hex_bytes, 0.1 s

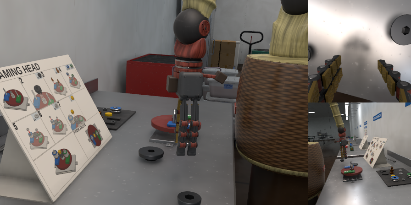R 85 280 774, 0 100 1, -14 -1 99, 70. Camera 373, 1 23 97, 100 -5 0

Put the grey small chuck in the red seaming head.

8476EC8488048047E377E
